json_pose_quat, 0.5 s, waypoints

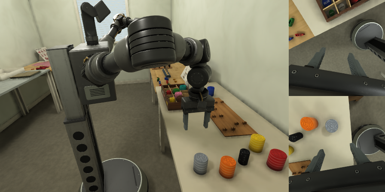R 425 -458 187, 0 0 -100, -99 13 0, 70. L 436 361 293, 0 0 -100, -75 -66 0, 62. Base. Camera 136 -952 571, 16 90 -41, 98 -21 -7
{"right": {"position": [0.425, -0.458, 0.187], "rotation": [0.001, 0.658, -0.753, -0.001], "gripper": 0.070}, "left": {"position": [0.436, 0.361, 0.293], "rotation": [0.000, 0.912, -0.411, 0.002], "gripper": 0.062}, "base": [0.000, 0.000, 0.000]}

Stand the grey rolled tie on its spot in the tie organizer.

{"right": {"position": [0.427, -0.511, 0.094], "rotation": [0.001, 0.540, -0.842, 0.000]}, "left": {"position": [0.436, 0.361, 0.292]}}
